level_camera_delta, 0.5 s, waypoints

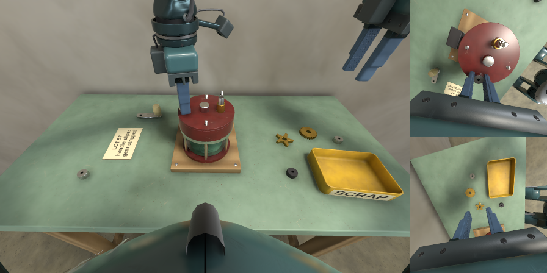R 295 140 319, 1 100 0, -1 0 -100, 34. L -44 206 297, 0 100 0, 21 0 -98, 20. Base. Head 0 46. Camera 357, 0 72 70, 100 0 0

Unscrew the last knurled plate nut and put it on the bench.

R500500500 L499499501501588500511 B500500500 E500500
